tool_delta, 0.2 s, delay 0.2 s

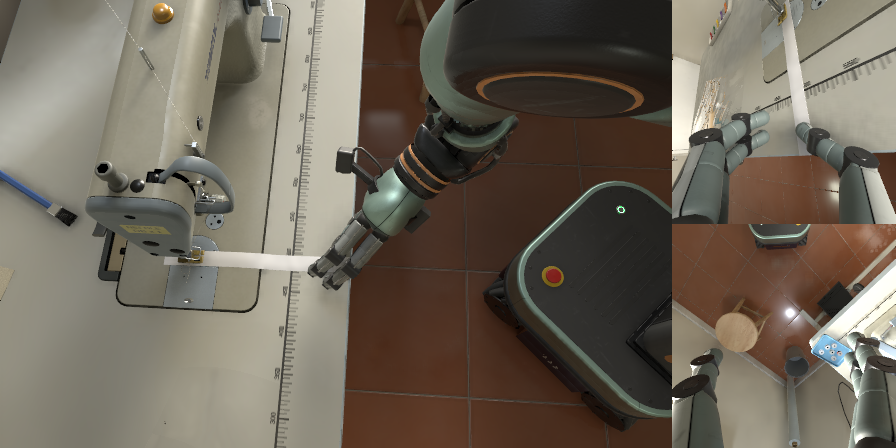R 210 290 711, 0 100 0, -75 0 -66, 126, tips 0 -75 146, 12 74 147, -12 74 147. L -32 613 167, -64 62 -45, 18 70 70, 27, tips 0 21 145, 12 -23 147, -12 -23 147. Camera 1401, -4 94 33, 100 4 0

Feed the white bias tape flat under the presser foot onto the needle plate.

R500500500500500500500 L529493526499502502506t500506501i500500500m500500500
